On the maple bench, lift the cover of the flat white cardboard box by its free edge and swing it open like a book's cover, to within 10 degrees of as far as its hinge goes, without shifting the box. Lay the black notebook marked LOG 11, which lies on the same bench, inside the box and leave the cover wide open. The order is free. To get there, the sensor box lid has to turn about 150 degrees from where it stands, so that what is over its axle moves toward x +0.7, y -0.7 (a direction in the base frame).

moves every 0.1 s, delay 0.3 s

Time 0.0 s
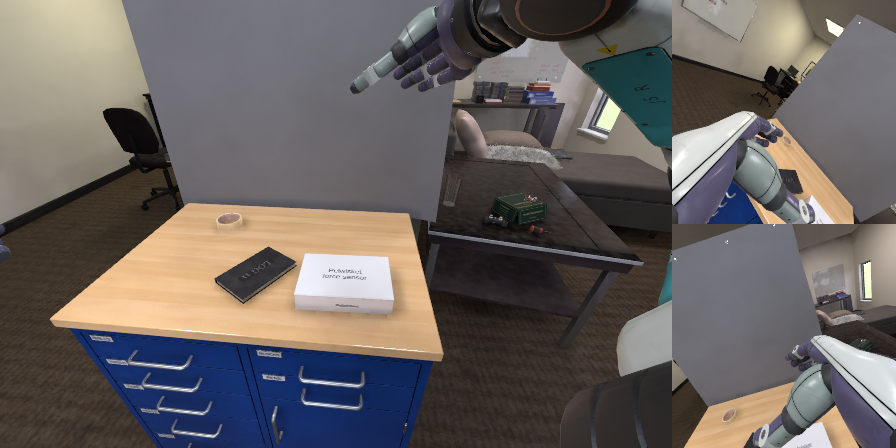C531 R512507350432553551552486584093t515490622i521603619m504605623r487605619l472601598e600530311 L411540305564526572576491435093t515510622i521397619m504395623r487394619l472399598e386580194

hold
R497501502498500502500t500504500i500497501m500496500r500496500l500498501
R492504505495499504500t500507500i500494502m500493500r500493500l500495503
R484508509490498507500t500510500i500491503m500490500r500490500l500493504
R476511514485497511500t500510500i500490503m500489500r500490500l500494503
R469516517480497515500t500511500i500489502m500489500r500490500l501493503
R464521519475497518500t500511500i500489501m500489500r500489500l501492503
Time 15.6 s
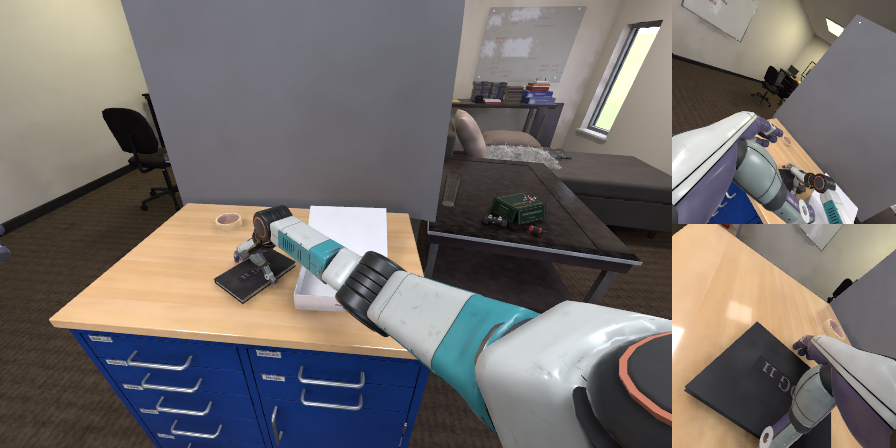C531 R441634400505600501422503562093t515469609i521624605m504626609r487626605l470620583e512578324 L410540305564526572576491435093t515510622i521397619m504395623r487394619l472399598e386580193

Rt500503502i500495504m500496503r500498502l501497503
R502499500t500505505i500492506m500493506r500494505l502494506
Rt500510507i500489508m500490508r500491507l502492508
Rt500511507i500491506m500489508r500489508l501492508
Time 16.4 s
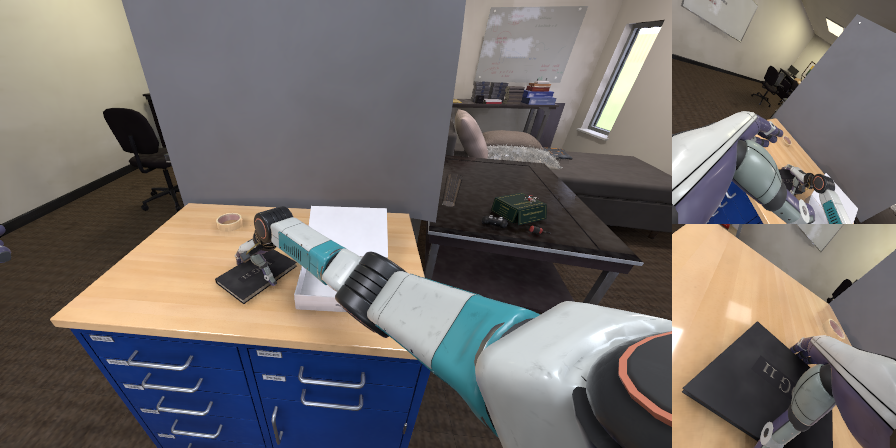C531 R441634400504600501422502562093t515475614i521617611m504617617r487617612l472610592e512579324 L411540305564526572576491435093t515510622i521397619m504395623r487394619l472399598e386580194

Rt502529508m501491502r501496502
Rt501530508i499481507m500489503l500499501
R501502499m500489503r500496502
Rt500528507r500495502
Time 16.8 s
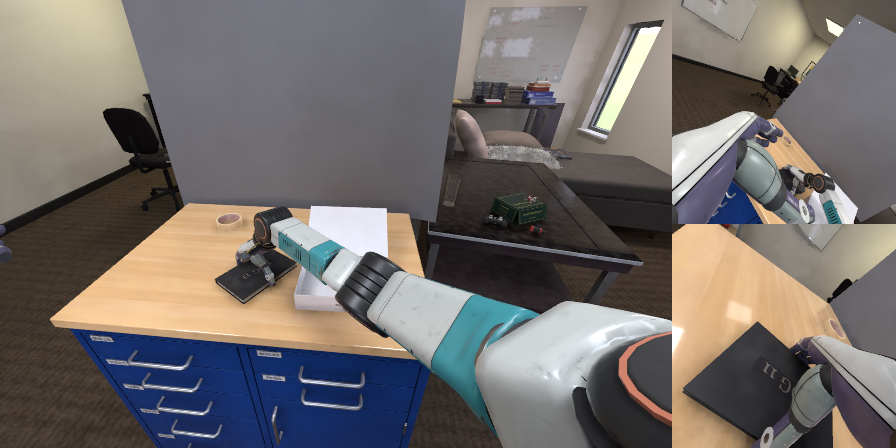C531 R441634400504600501422503562093t515479618i521617611m504617615r487617612l472609593e512579324 L411540305564526572576491435093t515510622i521397619m504395623r487394619l472399598e386580194

Rt500527507i500480507
hold
hold
Rt499526507r501496502
R501502499
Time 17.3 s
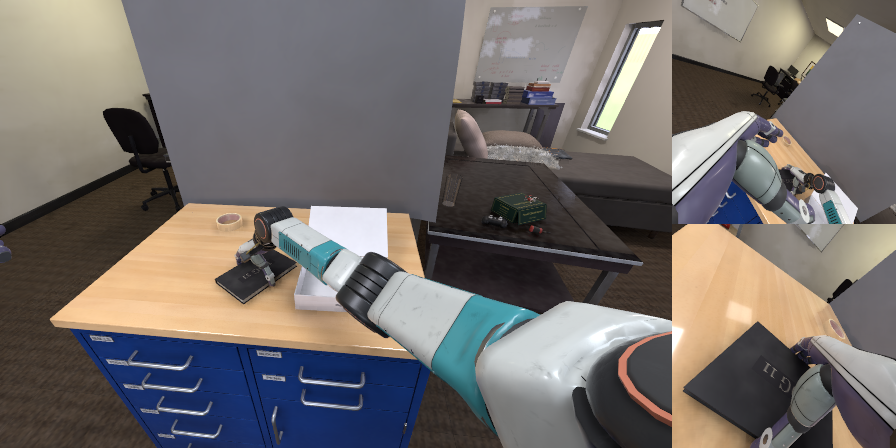C531 R441634400504600501422502562093t516480618i521617611m504617615r487618612l472608594e512579324 L411540305564526572576491435093t515510622i521397619m504395623r487394619l472399598e386580194

R500502499
R501502500
hold
R501500500t499525507m501488503r500495503
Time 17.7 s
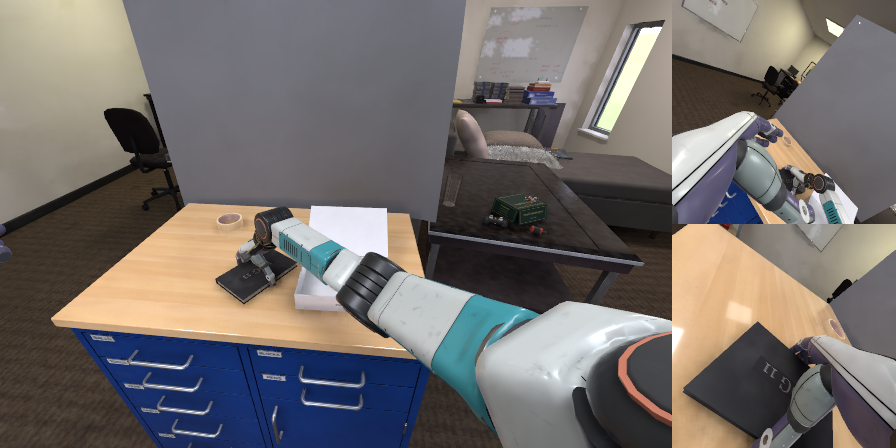C531 R441634400504600501422502563093t515480618i521617611m504617616r487618612l472608594e512579324 L411540305564526572576491435093t515510622i521397619m504395623r487394619l472399598e386580194

R501498500
R501494500
R500488499501500500500t499524507i499480507r500493503
R499477499503500502500
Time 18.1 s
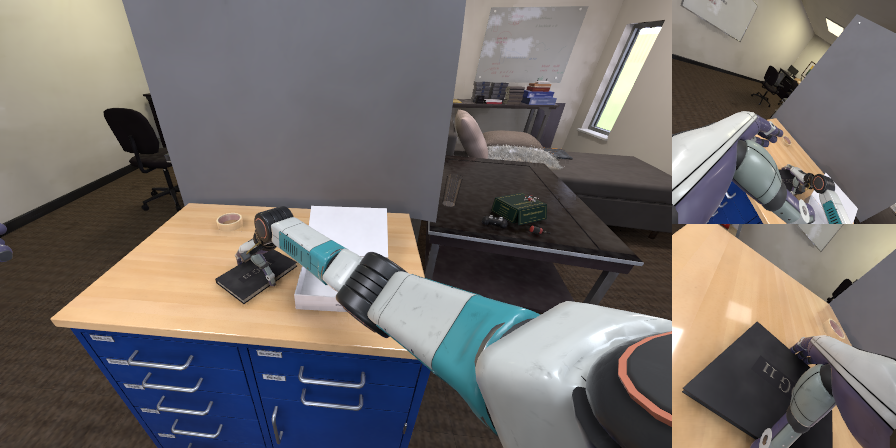C531 R441634400504600501422503562093t515480618i522616611m504616616r488617612l472608594e512579324 L411540305564526572576491435093t515510622i521397619m504395623r487394619l472399598e386580194

R500465499504500503500
R505456498506502504500
R514455496508505506500e535507503
R524466494508510507500t498525507r500496502
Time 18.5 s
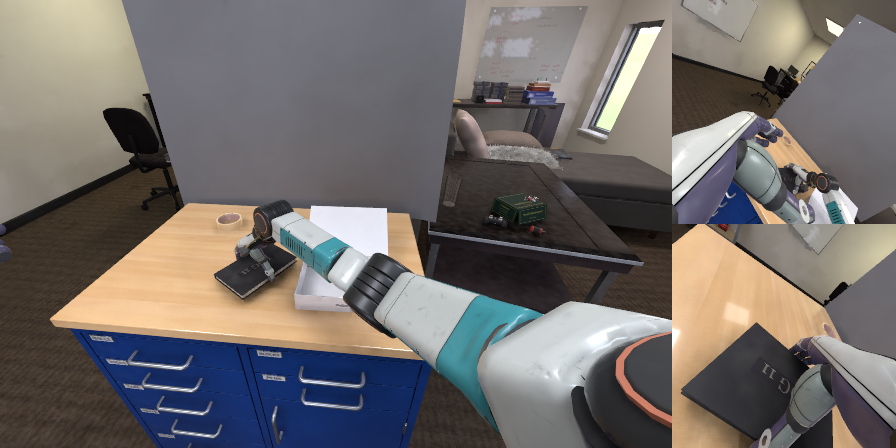C531 R441627400503600504422500562093t515478618i522615612m504615616r488616613l472608594e515580325 L411540305564526572576491435093t515510622i521397619m504395623r487394619l472399598e386580194

R531481492506513507500
R535492492505515506500
R536496492505516506500
R537497491505517506500t498524507r501495502
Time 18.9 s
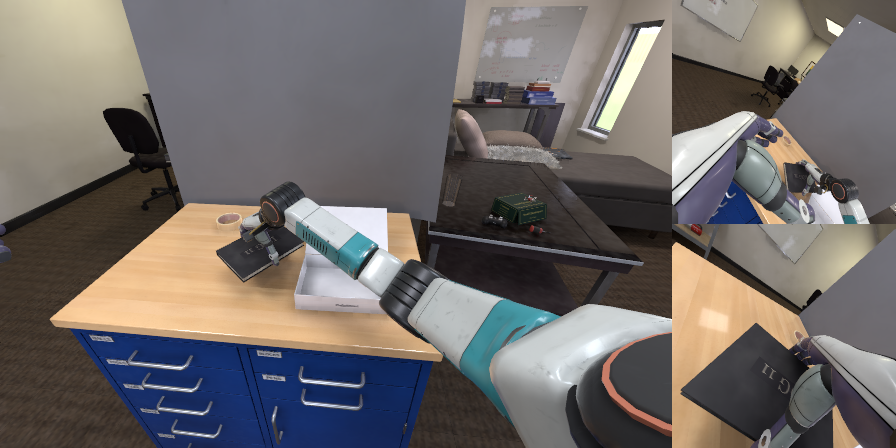C531 R448611398495599516430485570093t515478618i522615612m504615616r487616613l472608594e529583325 L411540305564526572576491435093t515510622i521397619m504395623r487394619l472399598e386580194

R538498491505517505500
R538500492503517504500
R538502492501518503500
R539503492500518501500
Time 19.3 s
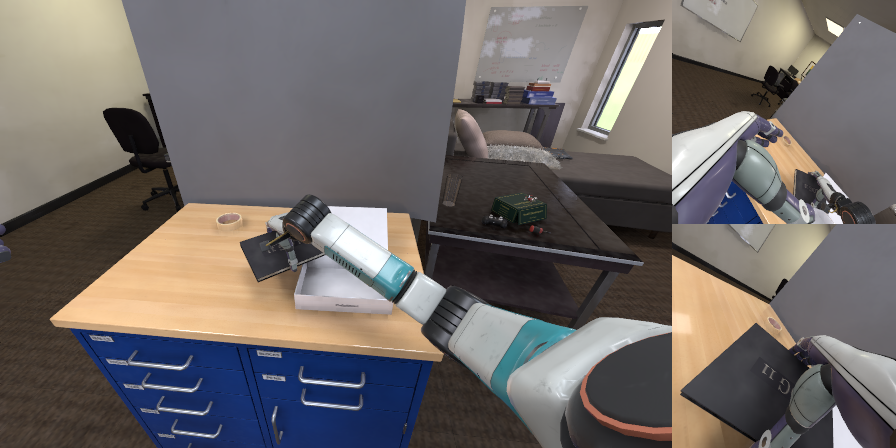C531 R464609394491596526451473583093t515478618i522614612m504615616r488616613l472608594e545591319 L411540305564526572576491435093t515510622i521397619m504395623r487394619l472399598e386580194

R539505493499518500500
R538507493497518499500
R535508494495517498500
R531507495495515498500
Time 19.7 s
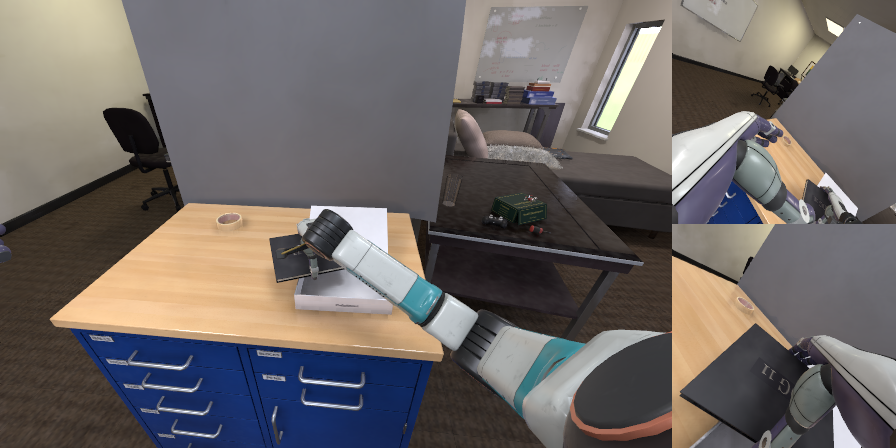C531 R481610391494595530476470592093t514478618i522614612m504614616r488615613l472608594e556596311 L411540305564526572576491435093t515510622i521397619m504395623r487394619l472399598e386580194

R526506495496513498500t499523507i500483505m500491502r500496502
R520504496497509498500
R513503498498506499500
R507501499498504499500
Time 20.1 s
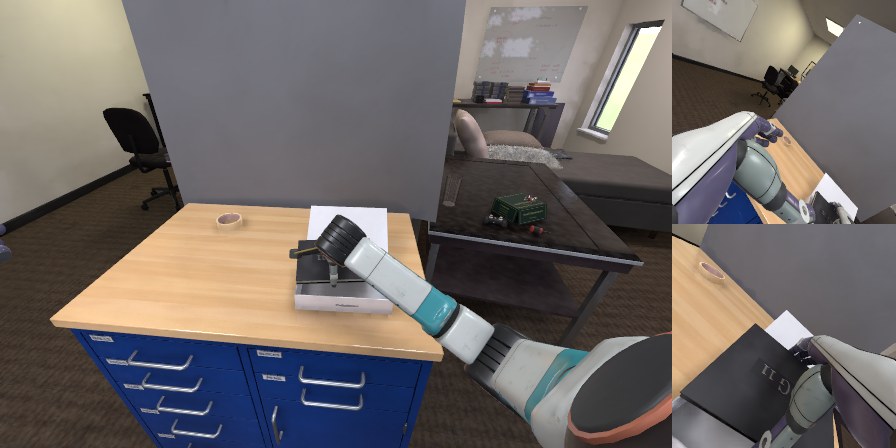C531 R496613388502597525499475597093t514477618i522614612m504614616r488615613l472608594e560599307 L411540305564526572576491435093t515510622i521397619m504395623r487394619l472399598e386580194

R504500499
hold
hold
hold
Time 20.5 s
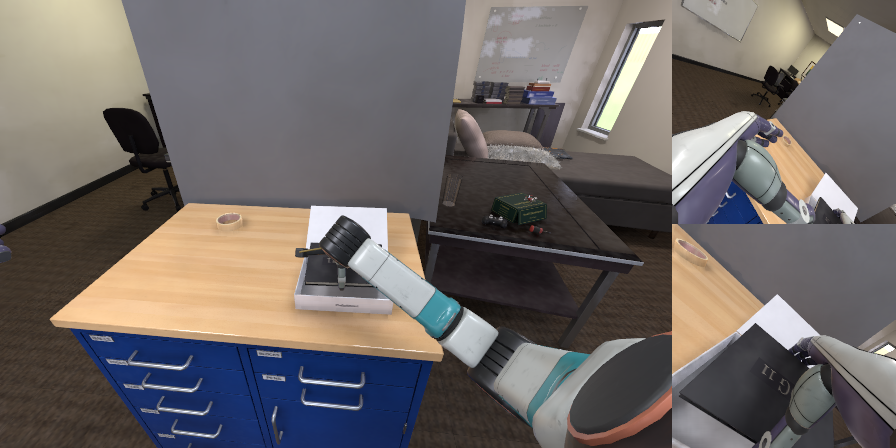C531 R501615387505598521507478597093t514477617i522614612m504614617r488615613l472608594e561599305 L411540305564526572576491435093t515510622i521397619m504395623r487394619l472399598e386580194

Rt500523507i499484505m499491502r500495502
hold
hold
R500506500
R500514501e503502497
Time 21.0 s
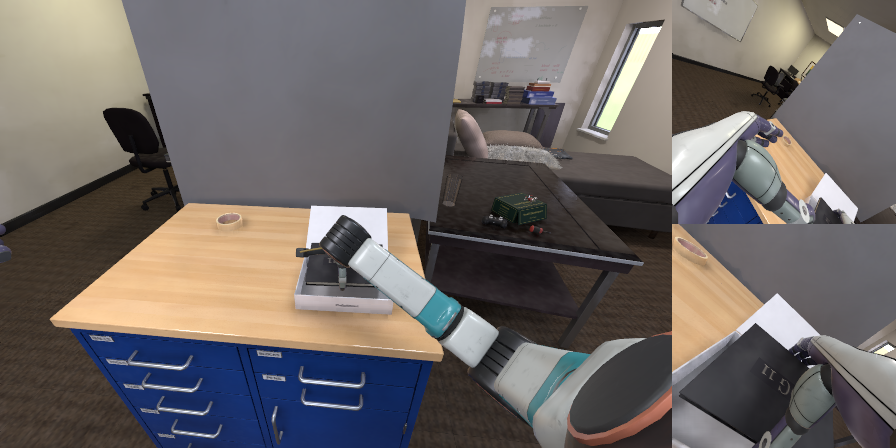C531 R502615387505598521507478597093t515477617i522614612m504614617r488615613l472608594e561599305 L411540305564526572576491435093t515510622i521397619m504395623r487394619l472399598e386580194

R501516501e503502497
R501514500e501503496
R501511497e500503495 L501499498
R499508495499500501500e500502496
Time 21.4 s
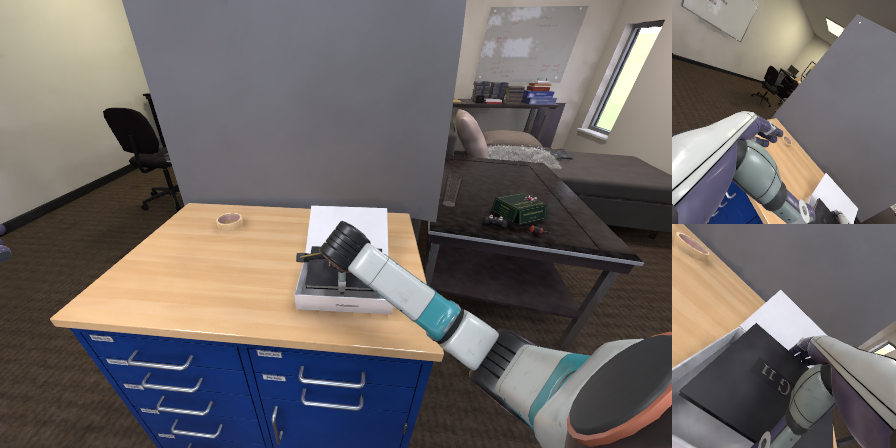C531 R502619388506598521507479597093t515477617i521614612m504614617r487614614l472608594e561599305 L411540305564526572576491435093t515510622i521397619m504395623r487394619l472399598e386580193

R498508496497500501500
R499509498496500500500
R500509500496500500500
R501509500495500500500
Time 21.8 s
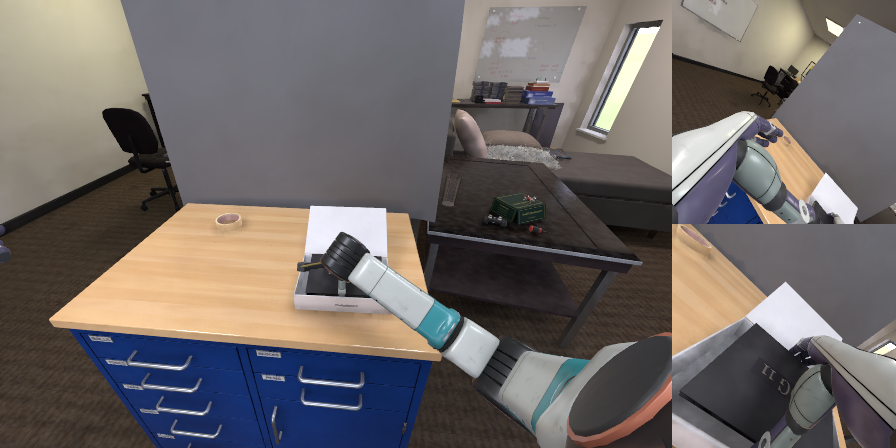C531 R502624387505598520507480598093t515477617i521614612m504614617r487614614l472608594e562601303 L411540305564526572576491435093t515510622i521397619m504395623r487394619l472399598e386580193

R501508500494500501500
R501506501494500501500t498522507m501491503r500497502
R501504501495500500500
R501503500496500500500t499517506i500488504m500493502r500497501
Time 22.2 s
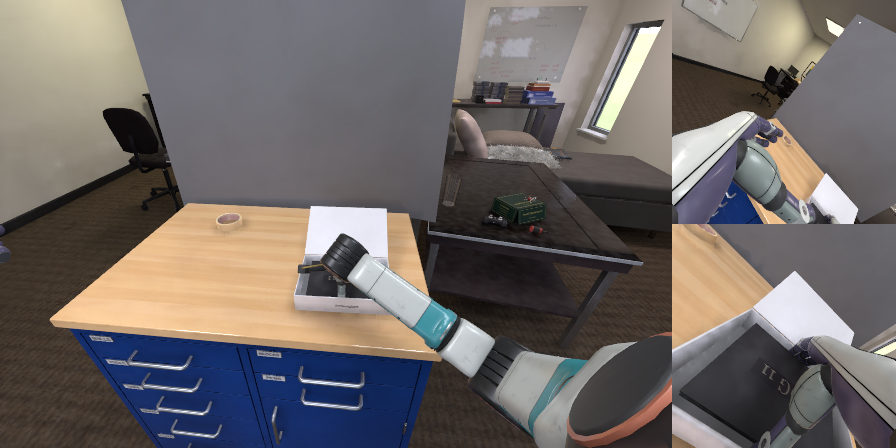C531 R502629386505599512507487599093t515477617i521614612m504614617r487614614l472608594e560601303 L411540305564526572576491435093t515510622i521397619m504395623r487394619l472399598e386580193

Rt500505502i500496501m500498500r500499500
R500500500t501500500i500501500m500500499r500500499
hold
hold
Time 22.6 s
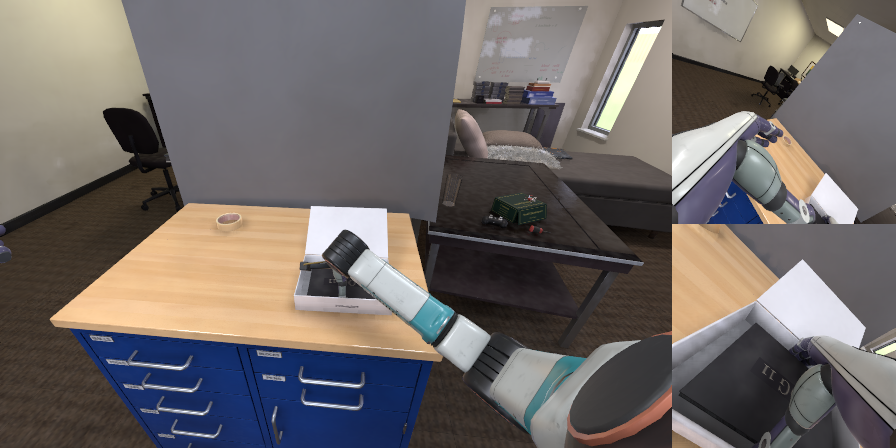C531 R502632386504600505508495600093t515477617i522614612m504614617r487615614l472608594e559601304 L411540305564526572576491435093t515510622i521397619m504395623r487394619l472399598e386580193

hold
Ri500499500
hold
Rm499499501
R500501499
hold
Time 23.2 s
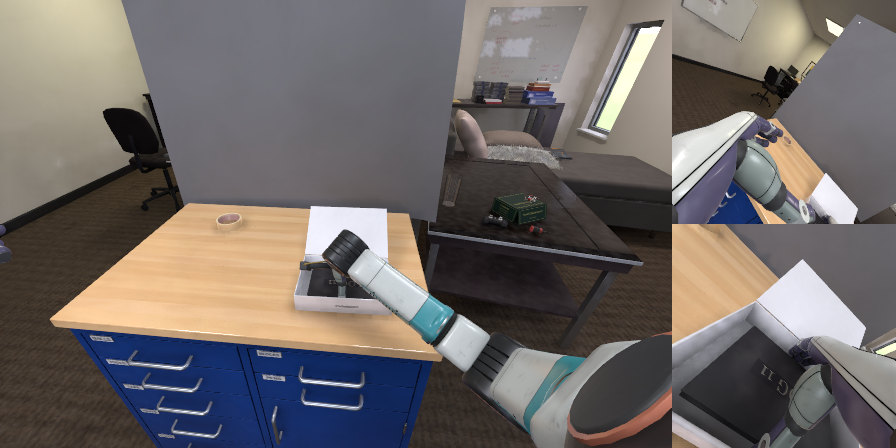C531 R502632387504600505507494600093t516476617i522614612m504615616r487615613l472608594e559601304 L411540305564526572576491435093t515510622i521397619m504395623r487394619l472399598e386580194

hold
R500498500m500498501
R500496500
R500495500t499501500m500497500
R500494500
R500492500m500500499
R500491499t500503500i500501500m501503500r500503499l500503497
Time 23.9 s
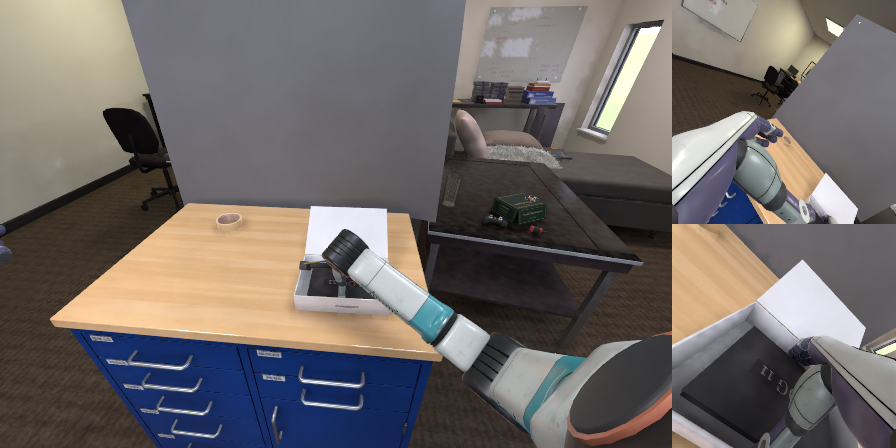C531 R502631386504600505507494600093t516476617i522614612m503615617r487615613l472608594e559601304 L411540305564526572576491435093t515510622i521397619m504395623r487394619l472399598e386580194

R500488499t500505501m501503500r500501501
R500484500t500509502i500499501m501501500r500500501
R501477500t500500499i500499500
R501470499501500500500i500499500
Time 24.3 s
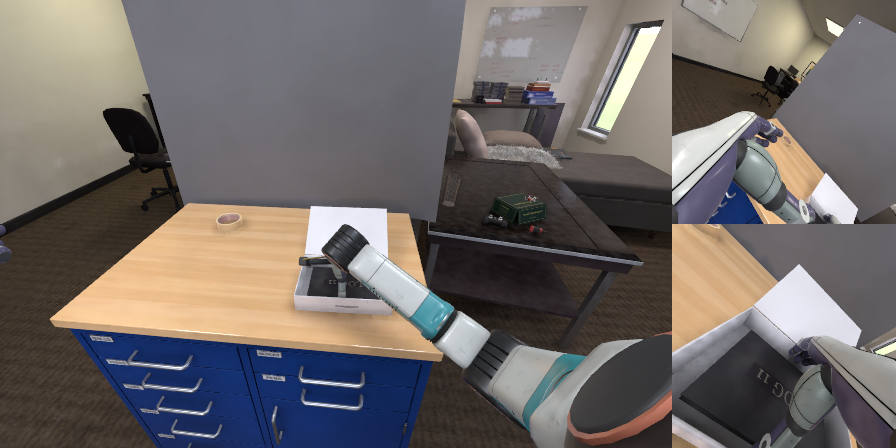C531 R502628386504600505508494600093t515478617i522614612m503614616r487615613l472608594e559600305 L411540305564526572576491435093t515510622i521397619m504395623r487394619l472399598e386580194

R500465496507500500500
R499463492512500500500t500495499i500503499m500503499r500503498l500502498e510496501
R500462489515500500500t500493498i500506496m500507496r500506495l499505495e512496499
R500462490516500500500t500491494i500509493m500509493r500506495l499507493e511497498
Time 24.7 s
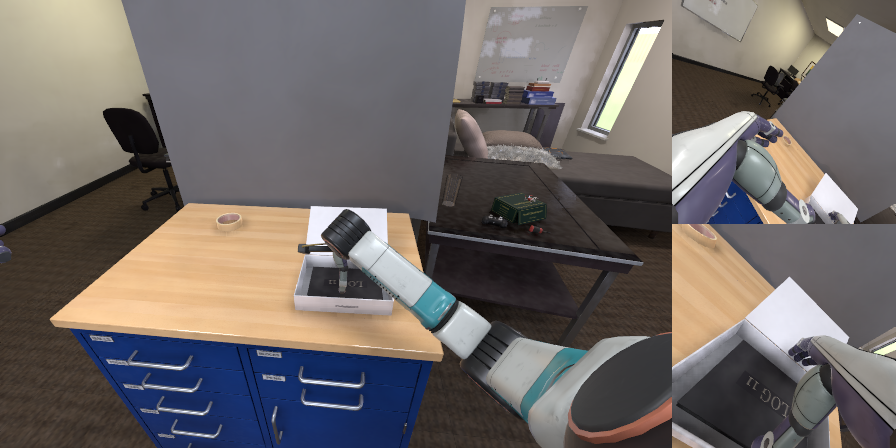C531 R502618386504600506508493599093t515482617i521613613m504615617r487616614l472611592e559598308 L411540305564526572576491435093t515510622i521397619m504395623r487394619l472399598e386580194

R500468491514499500500m500507495r500507495l499505495
R500475493511499500500t500498496i500504497r500504497l499503496
R500481495507500500500t500500498
R500488497505500500500l500501499
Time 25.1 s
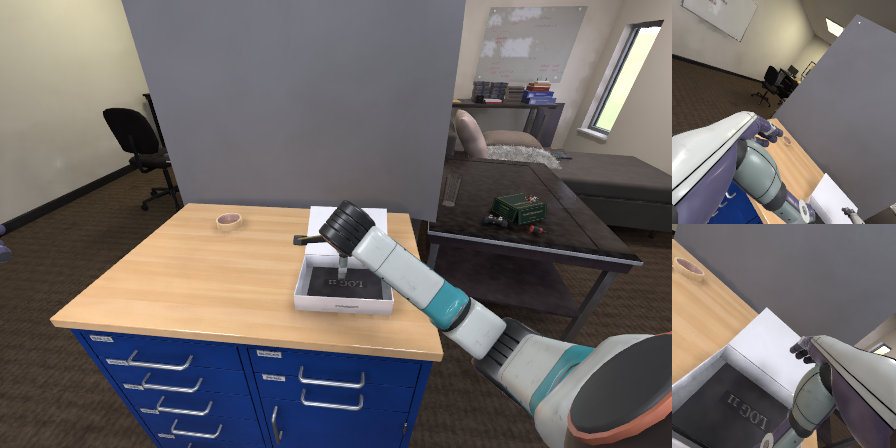C531 R501601383504596528508472596093t515473614i522619609m504621613r487621610l471615587e563597307 L411540305564526572576491435093t515510622i521397619m504395623r487394619l472399598e386580194

R500493498l500500501 L500499499
R500498499 L500499500
Rl500500501
hold
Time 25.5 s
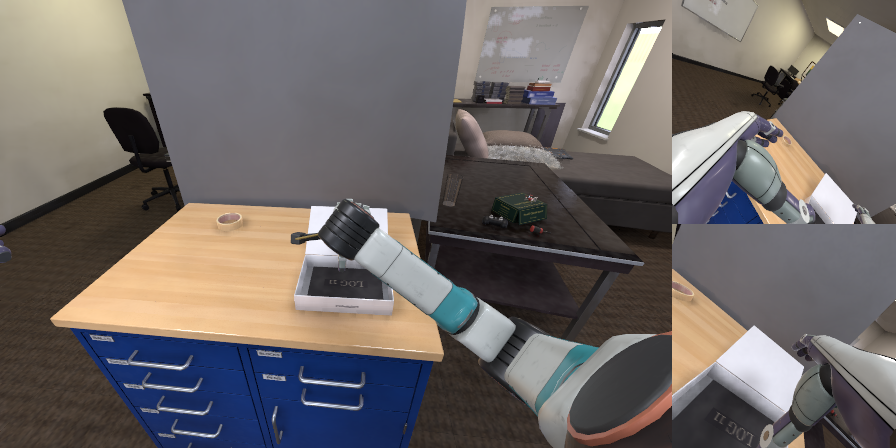C531 R501592381503592540507460591093t515470610i522623606m504624610r487624607l470618584e565596307 L411540305564526572576491435093t515510622i521397619m504395623r487394619l472399598e386580193

Rl500501499
R501500500
R501500500
R500500499
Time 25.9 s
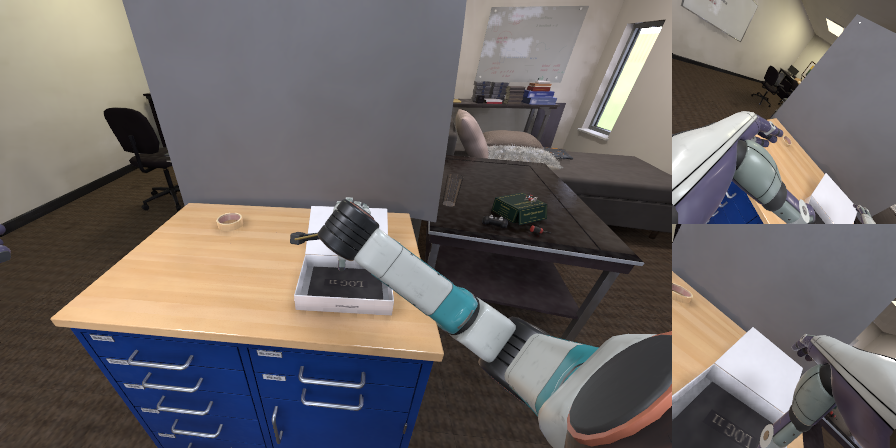C531 R501592381504591541507459591093t515470610i522623606m504624610r487625607l470618584e565596307 L411540305564526572576491435093t515510622i521397619m504395623r487394619l472399598e386580194

hold
R500499500
R500499500 L500500500
hold
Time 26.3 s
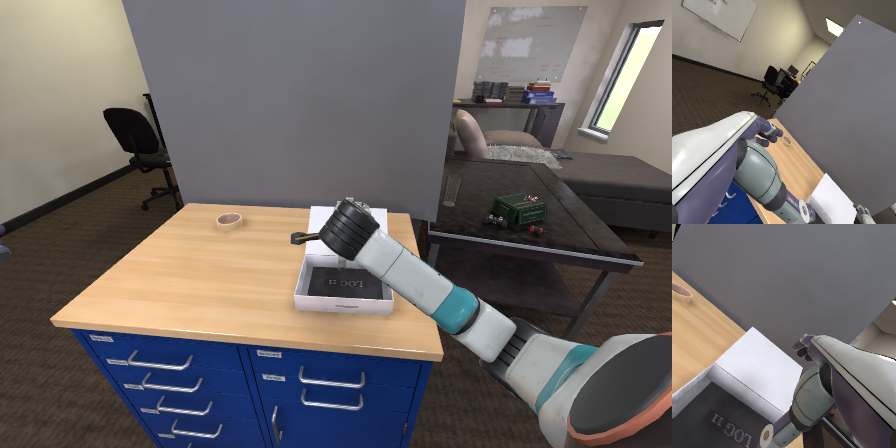C531 R501592381504591540507459591093t515470610i522623606m504624610r487625607l470619584e565596307 L411540305564526572576491435093t515510622i521397619m504395623r487394619l472399598e386580194

hold
hold
hold
hold
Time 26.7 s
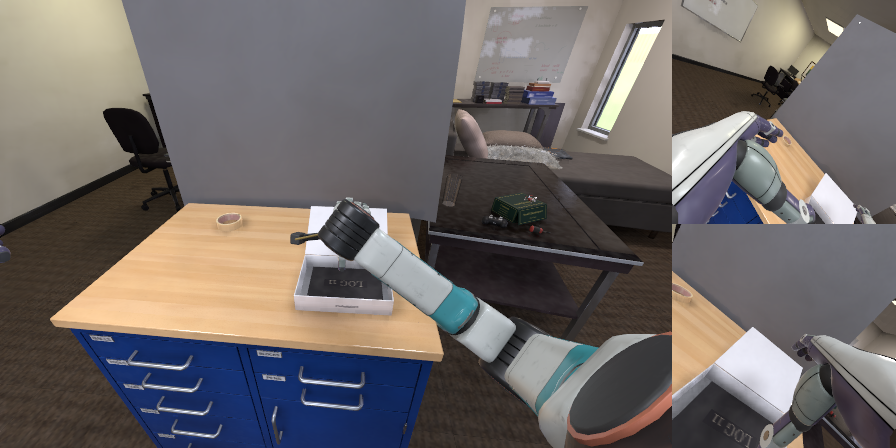C531 R501592381504591540507459591093t515470610i522623606m504624610r487625607l470619584e565596307 L411540305564526572576491435093t515510622i521397619m504395623r487394619l472399598e386580194

hold
hold
hold
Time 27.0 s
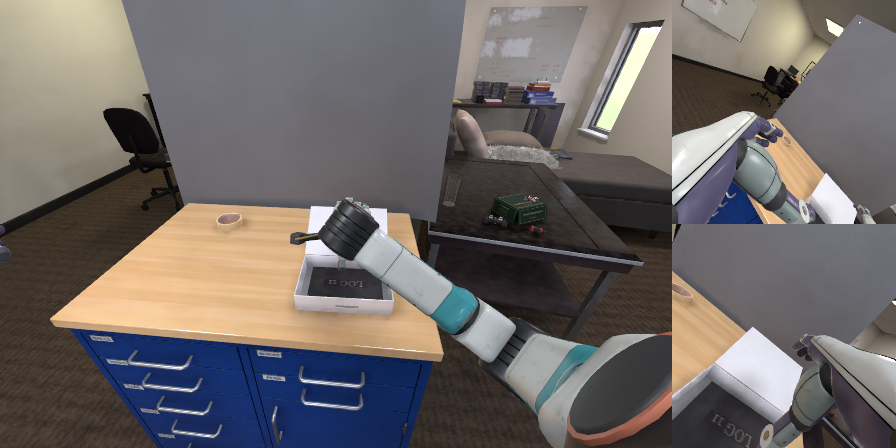C531 R501592381504591540507459591093t515470610i522623606m504624610r487625607l470619584e565596307 L411540305564526572576491435093t515510622i521397619m504395623r487394619l472399598e386580194

hold
hold
hold
hold
hold
L501499499
hold
R500500500 L500500500
R498500501 L499500500
hold
hold
hold
hold
hold
hold
hold
hold
hold
hold
hold
hold
hold
hold
hold
hold
hold
hold
hold
hold
hold
hold
hold
hold
hold
hold
hold
hold
hold
hold
hold
hold
hold
hold
hold
hold
hold
hold
hold
hold
hold
hold
hold
hold
hold
hold
hold
hold
hold
hold
hold
hold
hold
hold
hold
hold
L502499499
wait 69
done
